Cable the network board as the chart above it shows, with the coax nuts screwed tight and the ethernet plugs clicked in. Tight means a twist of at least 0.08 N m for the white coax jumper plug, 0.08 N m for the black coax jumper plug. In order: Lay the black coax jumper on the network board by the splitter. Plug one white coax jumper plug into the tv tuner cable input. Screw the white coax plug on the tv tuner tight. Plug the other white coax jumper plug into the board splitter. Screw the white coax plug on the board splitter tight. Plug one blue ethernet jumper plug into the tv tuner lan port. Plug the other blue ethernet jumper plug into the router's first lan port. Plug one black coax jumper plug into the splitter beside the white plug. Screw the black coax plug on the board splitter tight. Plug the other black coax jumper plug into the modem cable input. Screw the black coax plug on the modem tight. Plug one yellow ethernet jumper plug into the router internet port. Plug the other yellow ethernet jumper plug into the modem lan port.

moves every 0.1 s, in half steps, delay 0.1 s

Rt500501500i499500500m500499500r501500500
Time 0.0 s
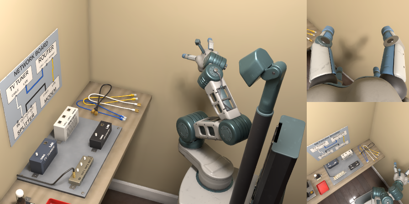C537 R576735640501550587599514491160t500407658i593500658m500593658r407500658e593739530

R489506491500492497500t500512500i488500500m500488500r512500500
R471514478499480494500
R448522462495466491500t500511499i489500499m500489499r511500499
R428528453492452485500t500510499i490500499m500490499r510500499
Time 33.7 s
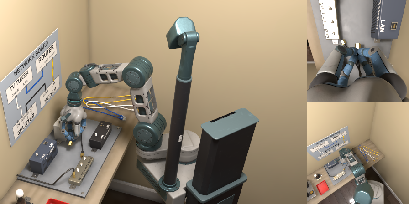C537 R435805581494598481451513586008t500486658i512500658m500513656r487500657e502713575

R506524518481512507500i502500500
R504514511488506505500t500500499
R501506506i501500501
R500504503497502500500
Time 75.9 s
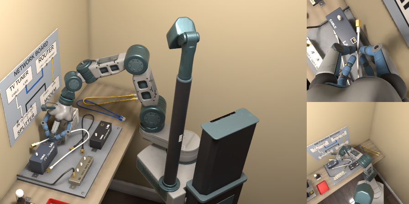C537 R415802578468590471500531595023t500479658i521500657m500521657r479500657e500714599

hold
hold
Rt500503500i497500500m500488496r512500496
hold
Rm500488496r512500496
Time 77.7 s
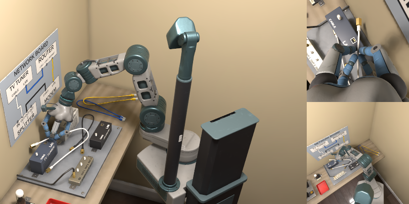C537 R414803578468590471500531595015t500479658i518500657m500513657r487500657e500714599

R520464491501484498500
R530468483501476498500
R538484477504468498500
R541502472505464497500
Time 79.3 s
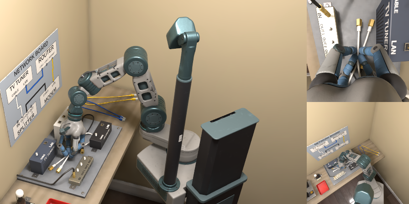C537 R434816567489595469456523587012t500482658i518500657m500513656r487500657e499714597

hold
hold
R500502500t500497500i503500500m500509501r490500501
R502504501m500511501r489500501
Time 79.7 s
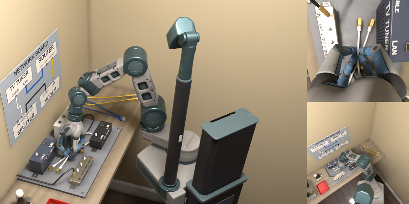C537 R434817567489595469456523587012t500482658i518500657m500513656r487500657e499714597

Rm500511501r489500501
R500498500m500505501r495500501
R498484493m500500501r501500500
R495474488497500500500m500498500
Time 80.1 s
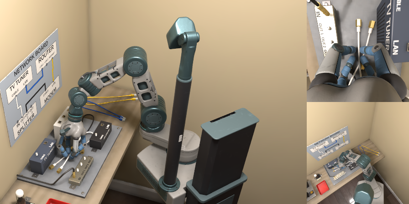C537 R434817567489595469456523587025t500479658i520500657m500523657r476500658e499714597

R493476484489500504500
R491486482480502509500
R493492484474502509500
R494494485473502511500
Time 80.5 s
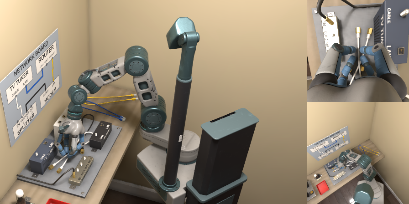C537 R432813564486592463456528585024t500479658i521500657m500522658r479500657e500714598

R493498486473502511500
R493498486473502511500
R493498486474502509500
R495498488477502509500
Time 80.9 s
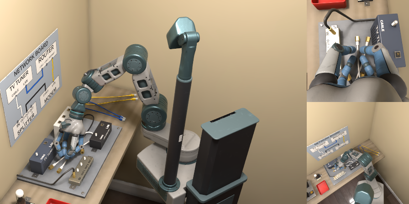C537 R431812560478581446455541579024t500479658i521500657m500522658r479500657e498715603

R496498492482502506500
R497498495487502503500
R498500496493500502500
hold
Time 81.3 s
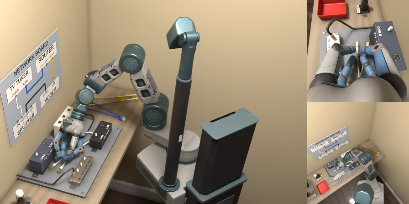C537 R430811558474573436454548574024t500479658i521500657m500522658r479500657e495717606

hold
hold
hold
R496514489500494500500t500502499i497500499m500496499r503500499
R494526476499488502500t500507497i490500496m500489495r510500496
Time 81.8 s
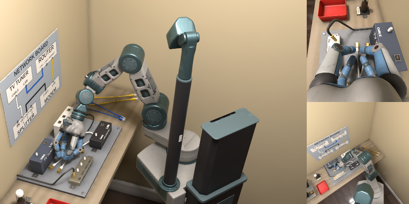C537 R429811557474571435453550573024t500479658i521500657m500522658r479500657e495717606

R492530475t500503499i496500498m500496498r504500498
R496524483t500507497i490500495m500490495r510500495
R499520492t500499501i500500501m500500501r500500501
R500520497t500504498i494500497m500494497r506500497
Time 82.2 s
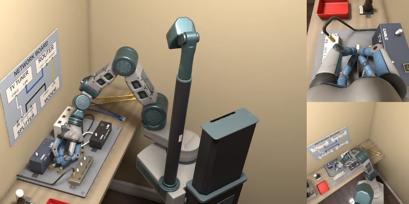C537 R428816553477571433449550570011t500484655i514500654m500514654r486500654e488720605

Rt500495502i507500503m500507503r493500503
R500504503t500496502i506500503m500507503r494500503
Rm500508505r493500504
Ri503500502m500506504
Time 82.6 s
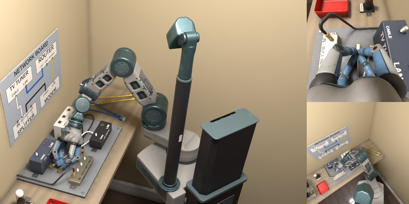C537 R428819553477570433449550570014t500483656i516500655m500515655r485500655e487721605

Rm500507504
R500504500r495500502
R500506500m500508503r494500502
Rm500509503r494500503
Rr493500503
Rm500510504
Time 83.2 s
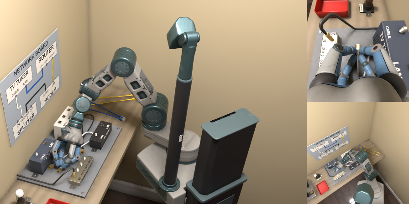C537 R428819553476570433449550570016t500481657i518500657m500516656r484500656e487721605

Rm500510504r492500504
Rm500511504r491500504
R500508500t500505500i495500500m500488495r512500495
R500508500m500487494
hold
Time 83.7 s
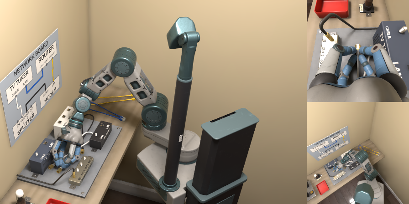C537 R428819553476570433449550570014t500482657i518500657m500515656r485500656e487721605

Rr510500495
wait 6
R498500499
R500496500
R500488500
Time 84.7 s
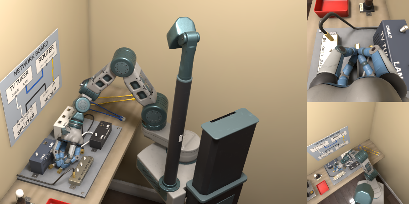C537 R428819553477571433449550570008t500486657i514500657m500513655r487500656e487721605

R500480500
R500472500
R500470500
R500480500
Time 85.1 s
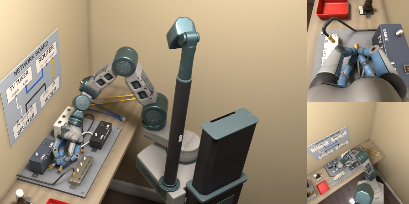C537 R428815553477571433449550570008t500486657i514500657m500513656r486500656e489720605

R500492500
hold
hold
hold
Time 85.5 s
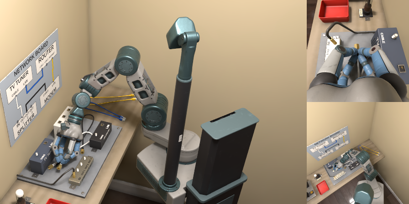C537 R428813553477571433449550570008t500486657i514500657m500513656r486500656e491719605

hold
hold
hold
hold
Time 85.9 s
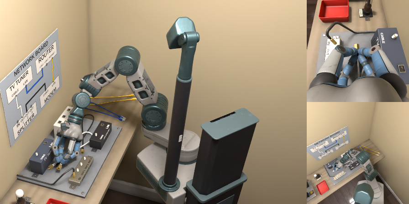C537 R428813553477571433449550570008t500486657i514500657m500513656r486500656e491719605

hold
hold
hold
hold
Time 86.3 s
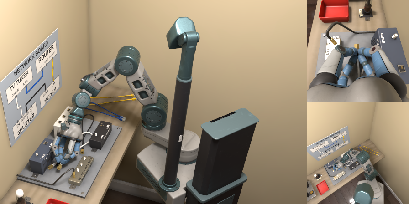C537 R428813553477571433449550570008t500486657i514500657m500513656r486500656e491719605

hold
hold
hold
hold
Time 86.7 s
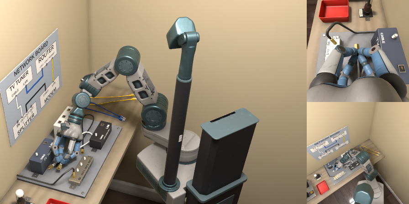C537 R428813553477571433449550570008t500486657i514500657m500513656r486500656e491719605

hold
hold
hold
hold
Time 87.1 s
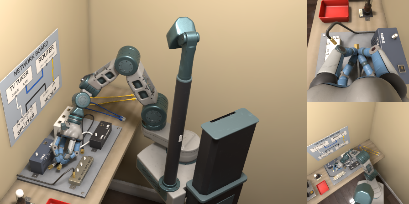C537 R428813553477571433449550570008t500486657i514500657m500513656r486500656e491719605

hold
hold
R500490497510498498500
R499478494521496494500
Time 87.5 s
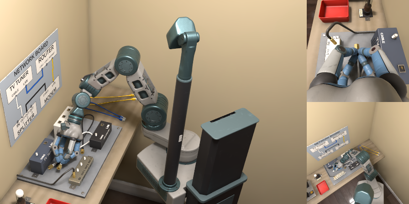C537 R428813553477571433449550570008t500486657i514500657m500513656r486500656e491719605

R499466489532494493500
R495460488539492494500
R492460488544492497500
R491462490544490500500e520490457
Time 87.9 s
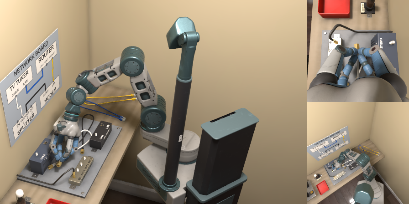C537 R428808552482582445448539576008t500486657i514500657m500513656r486500656e496715597

R489464488544488503500e512494458
R486466488544488503500
R485466487543484505500
R485466487542480506500
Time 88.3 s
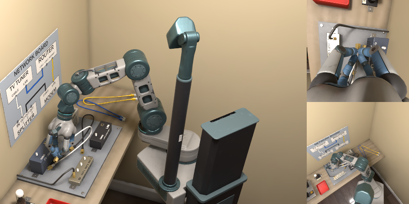C537 R425800550484595472442514580008t500486657i514500657m500513656r486500656e499714588

R483466489539478506500
R480466486538476508500
R480468486538474508500
R482472487536472509500
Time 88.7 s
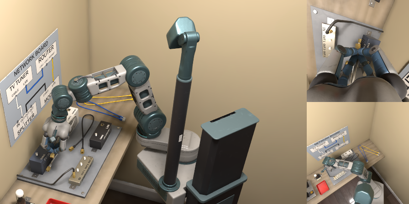C537 R422793549482598497431489571008t500486657i514500657m500513656r486500656e498714577

R482478490536472509500
R482482493538472511500
R483488496539474509500
R483492499539474509500
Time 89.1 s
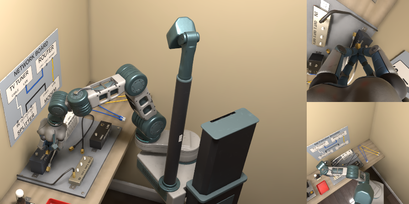C537 R417787547473594520419467548008t500486657i514500657m500513656r486500656e496716564

R481496497538474511500
R478496498538474511500
R476502498539474509500i501500501
R476508498536474509500
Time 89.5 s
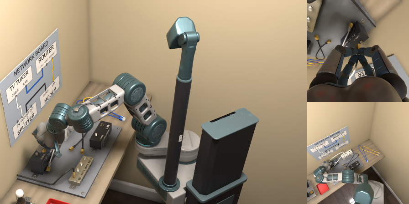C537 R413785547463586535415453524008t500486657i514500657m500513656r486500656e494718553

R477516499532476511500
R480522502525478511500
R485524503515486507500i498500499
R490522502507492504500i497500498
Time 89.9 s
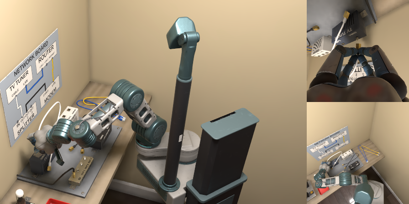C537 R407788547448571547418444494008t500486657i515500658m500513656r486500656e493720547

R496514502503496503500
hold
hold
R500500500i500500499
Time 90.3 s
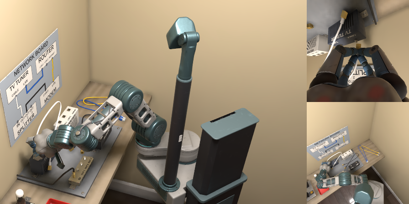C537 R406791547445568548419442489008t500486657i513500657m500513656r486500656e492721547

Ri501500500
Ri501500501
Ri502500502
hold
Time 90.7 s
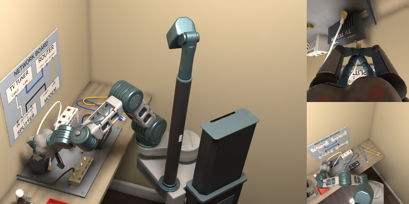C537 R406791547445569547419442489008t500486657i513500657m500513656r486500656e492721547

Ri500500501
Ri499500499
Ri499500499
Ri499500499
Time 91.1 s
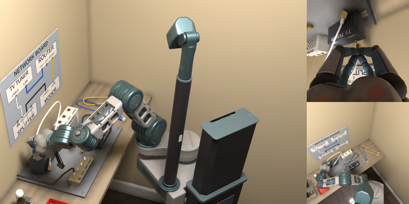C537 R406791547445569547419442489008t500486657i515500658m500513656r486500656e492721547

Ri498500499
Ri499500500
R500500500502500501500
R499500502510500501500
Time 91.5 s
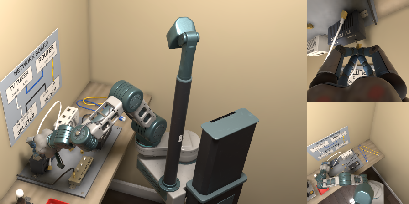C537 R406791547445569547419442489008t500486657i514500657m500513656r486500656e492721547

R499502502518500500500
R500506500521500499500
R502506501521500499500i500500499
R500504503521500499500
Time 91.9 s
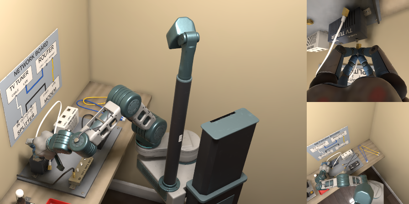C537 R405791547445563554419444483008t500486657i514500658m500513656r486500656e491724542

R499504502520500501500
R499502502513500500500
Ri500500501
R500500503502502501500
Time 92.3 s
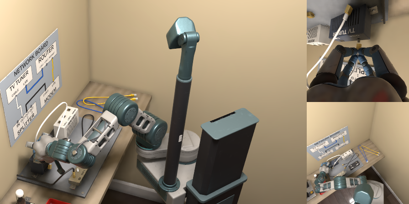C537 R405792548445556562419447475008t500486657i514500657m500513656r486500656e489728535

hold
R501500498
hold
hold
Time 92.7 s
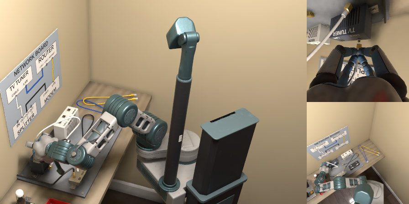C537 R405792548445555563419447476008t500486657i514500658m500513656r487500656e488728535

Rr510500495
hold
hold
hold
